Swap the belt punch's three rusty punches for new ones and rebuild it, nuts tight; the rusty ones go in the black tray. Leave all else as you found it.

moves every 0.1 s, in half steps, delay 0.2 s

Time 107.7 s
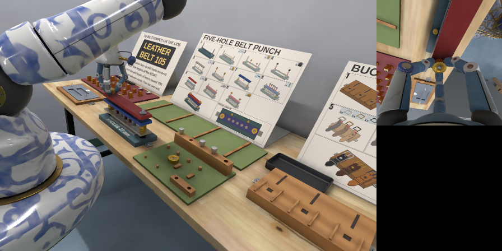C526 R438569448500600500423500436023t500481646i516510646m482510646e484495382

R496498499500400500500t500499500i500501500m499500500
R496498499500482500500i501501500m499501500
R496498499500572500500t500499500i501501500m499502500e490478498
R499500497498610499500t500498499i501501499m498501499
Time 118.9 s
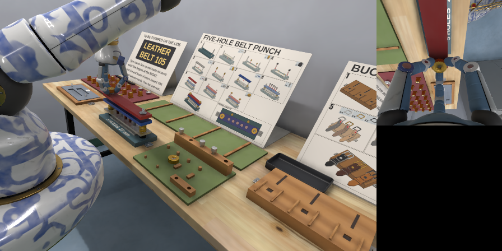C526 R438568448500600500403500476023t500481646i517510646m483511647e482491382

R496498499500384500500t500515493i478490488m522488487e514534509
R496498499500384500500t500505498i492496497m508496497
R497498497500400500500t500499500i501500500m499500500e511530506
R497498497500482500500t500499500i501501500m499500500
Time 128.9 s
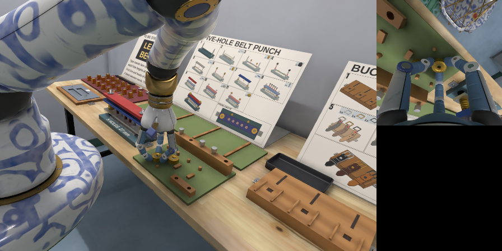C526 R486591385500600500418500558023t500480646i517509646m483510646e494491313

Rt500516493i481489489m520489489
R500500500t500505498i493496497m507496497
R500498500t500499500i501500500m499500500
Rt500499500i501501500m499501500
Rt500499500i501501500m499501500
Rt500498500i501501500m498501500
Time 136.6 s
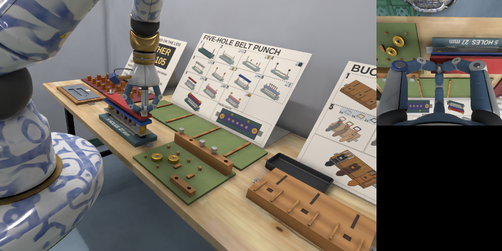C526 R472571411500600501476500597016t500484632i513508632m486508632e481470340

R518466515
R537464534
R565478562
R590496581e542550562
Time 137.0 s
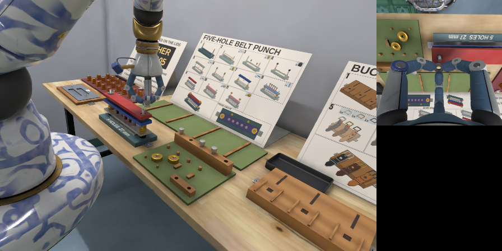C526 R474564413500600501476500597015t500483632i513508632m486508633e480470338

R598516588500502500500e546564574
R593536584e539568576
R569574563e535568563
R543604539e530566547
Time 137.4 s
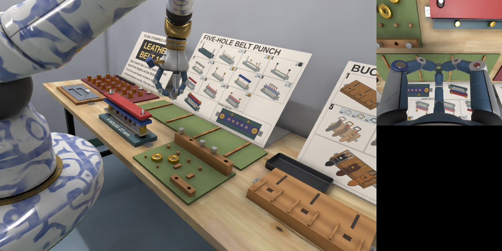C526 R494565430499600499477500597015t500483632i513508632m486507633e488480350

R521598518e521552531
R505574504e512532513
R498542499
hold
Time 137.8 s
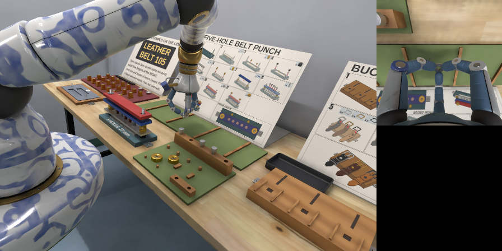C526 R502585438499600499477501597015t500483632i513508632m486507633e495494362

hold
hold
R499518496
R501534492
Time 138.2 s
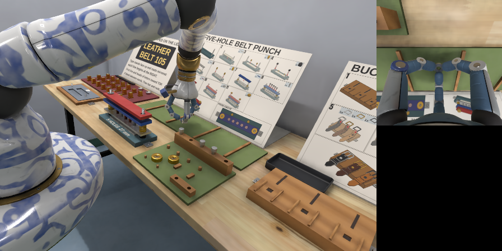C526 R502588438500600500477500597015t500483632i513508632m486507633e496496362

R500532494
R501520498
R500510500
hold
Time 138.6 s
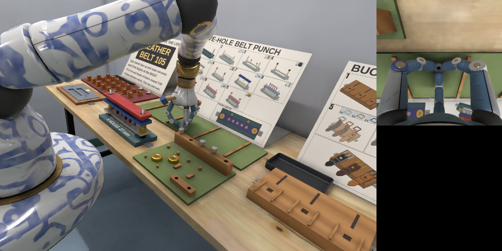C526 R502594436500600500477500597015t500483632i513508632m486507633e496498363

hold
R500500500t500501499i498499499m502499499
R500498500t500501500i499500500m501500500
Rt500499500i501501500m499501500
Rt500498500i502501500m498501500
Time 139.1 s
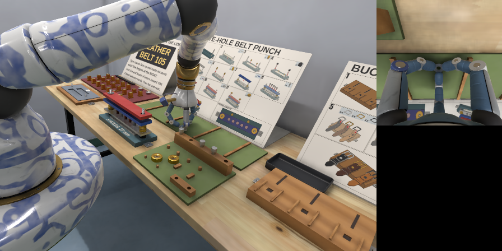C526 R502594437500600500477500597016t500483632i513508632m486507632e497498363

Rt500497500i503501500m497501500
Rt500494500i506504500m494503500
Rm495503500
Ri504503500m496503500
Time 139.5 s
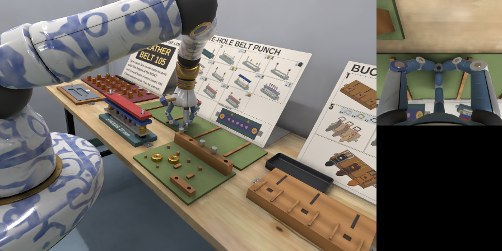C526 R502594437500600500477500597019t500482632i515508632m485508632e497498363

R500496500
R500472500
R500440500e492474487
R494406500e485460482
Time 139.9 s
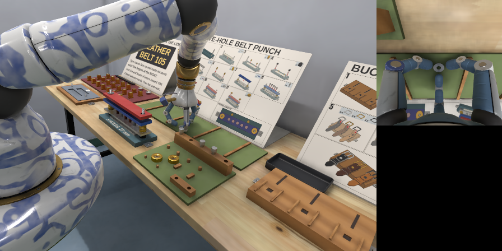C526 R502594437500600500477500597030t500477632i520512632m480511632e497498363

R485384501e474446482
R452392508e466444494
R415416516e463450508
R386450521e463462521
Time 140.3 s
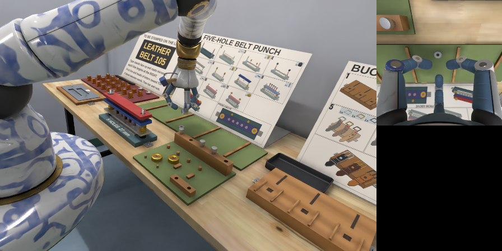C526 R500575437500600500477500597031t500477632i520512633m479512633e493489359

R371482522e463472533
R366496524e464480542
R366498524e462484548
R370500523499500502500e460488552
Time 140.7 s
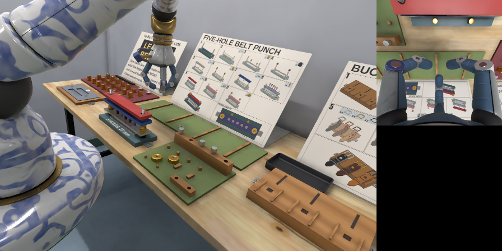C526 R474563442501600500477500597031t500477632i520512632m479512633e482479366

R373502522e460494553
R400504517
R432506512
R464506506
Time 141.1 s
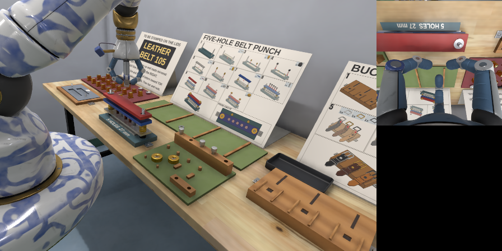C526 R448563447501600500478500597031t500477632i520512632m479512633e475477374

R489506502
hold
R503502499
hold
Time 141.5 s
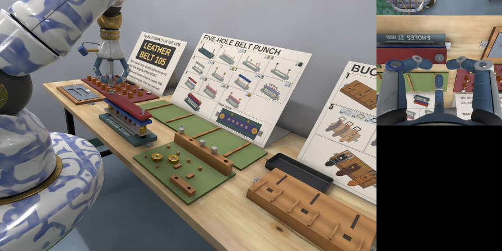C526 R439564449500600500477500597031t500477632i520512633m479512633e471477379

hold
hold
hold
R494524498
R489546494
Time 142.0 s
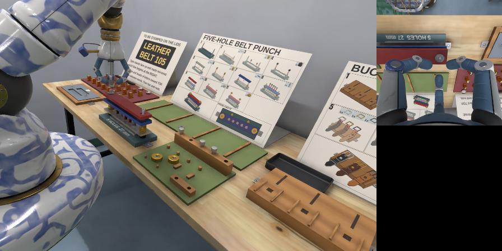C526 R439565449500600500477500597031t500477632i520512633m479512633e472477379

R491540495
R499522497
R500508500
hold
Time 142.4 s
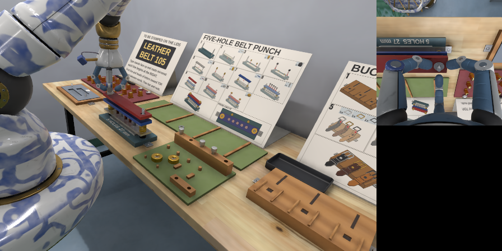C526 R438572448500600500477500597031t500477632i520512633m479512633e472479381

Rt500503500i498498500m502499500
Rt500505500i496497500m504498500
hold
Rt500504501i496498501m504498501
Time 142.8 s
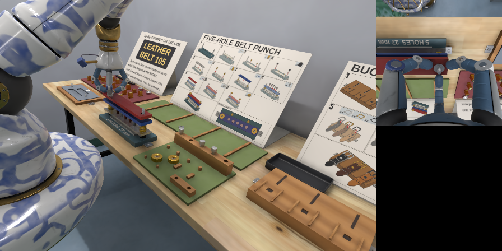C526 R438573448500600500477500597028t500478632i519511632m480511632e472479381

Rt500503501i496498501m504498501
Rt500503500i496498500
Rt500503500i496497500m504498500
Rt500499500i499500500m501500500
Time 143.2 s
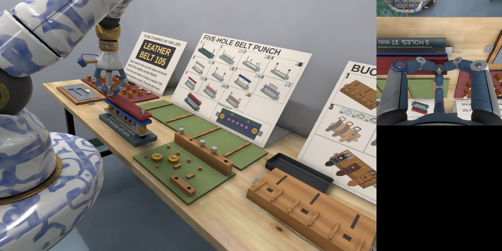C526 R438573448500600500477500597018t500483633i514508633m485509633e472479381

Rt500501499i497498498m503498498
Rt500502498i495497497m505497497
Rt500503498m504498497
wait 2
R500490500e503502499
R500478500e502498494
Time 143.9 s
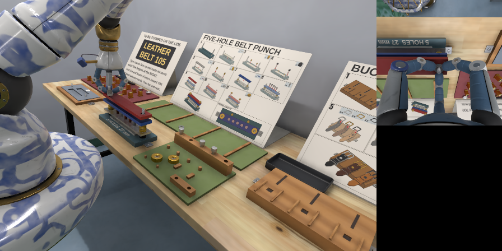C526 R438573448500600500477500597016t500483632i513508633m486508632e472479381

R500472500
R503472499
R515468505
R531466513
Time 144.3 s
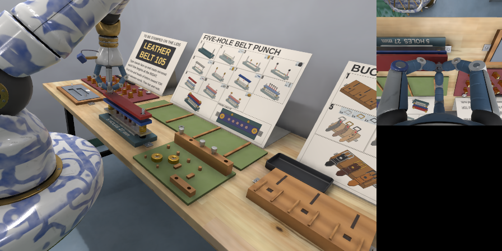C526 R438568448500600500477500597016t500483632i513508633m486508632e472478379

R563478527
R591492537e526528503
R604502542e531536509
R606508542e527538514
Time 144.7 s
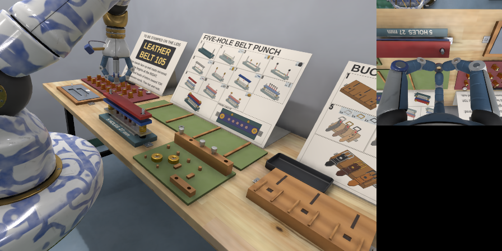C526 R445562451500600500477500597016t500483632i513508633m486508632e473478378

R598528540e525546520
R587552536e522552523
R560578524e520552522
R529592513e517548519
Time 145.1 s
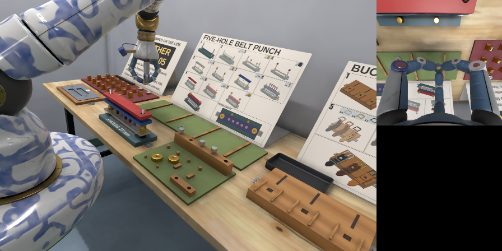C526 R468565460499600500477500597015t500483632i513508633m486508632e480487381

R511580506e512538515
R501558503
R500530500
Ri496497496m503497498
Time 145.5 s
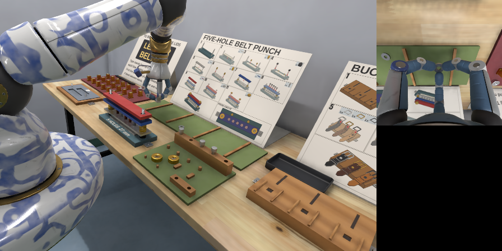C526 R477583463499600499477501597015t500483632i513508633m486508632e483498386

R498500499
R498500499
R500504500
R502522501
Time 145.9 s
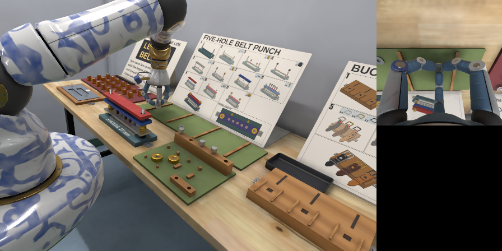C526 R477587463500600500477500597016t500483632i513507632m486507632e484500386

R499540502
R499536502
R500522500
R501510498
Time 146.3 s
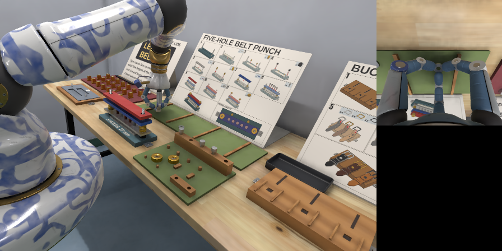C526 R477592463500600500477500597016t500483632i513507632m486507632e484502388

hold
hold
R500500500t500501499i498498499m502499499
Rt500499500i499500500m500499500
Ri501501500m499500500
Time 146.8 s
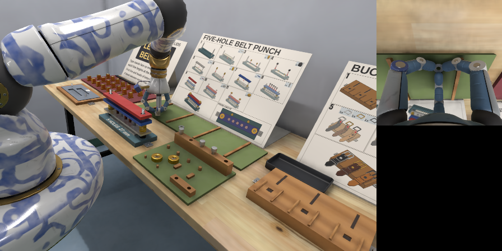C526 R477595463500600500477500597016t500483632i513507632m486507632e484503388

Rt500498500i502501500m498501500
Rt500497500i503502500m497502500
Rt500497500i504502500m497502500
Rt500495500i507504500m496503500
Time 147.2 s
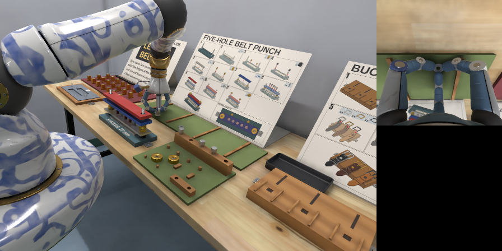C526 R477595463500600500477500597018t500482632i513508632m485507632e484503388

Ri508505501m497503500
R500496500i508505501
R500482500i506504501
R501464498i501501501
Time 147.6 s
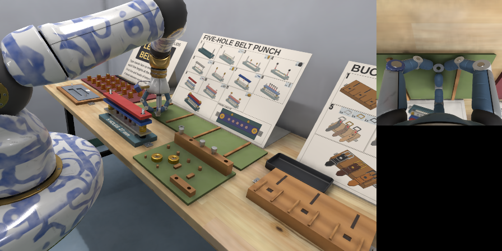C526 R477595463500600500477500597028t500477632i519511631m481510632e484503388

R507448492i498499500e502476484
R510442489i497498500e504474478
R508462490
hold
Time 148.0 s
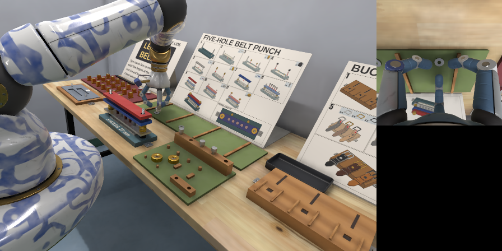C526 R478587463500600500477500597033t500476632i523513633m480511632e484500386

hold
hold
Rt500500501m499501501
Rt500494506i506503506m493504506
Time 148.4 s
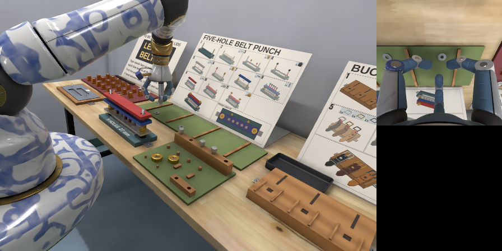C526 R479583462500600500477500597031t500476632i521512632m480511632e484497384

Rt500479513i521512515m478513515
Rt500458515i536521515m464521515
Rt500455509i542525508m458525508
Rt500463501i532519500m468519500
hold
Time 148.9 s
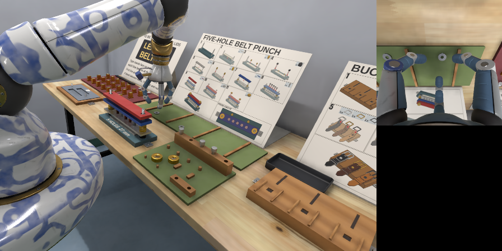C526 R479583462500600500477500597074t500456646i539522646m461522646e484497384

Rt500491498
hold
R500494500t500505500i498498500m502498500
R500472500500502500500t500513500i493495500m508495500
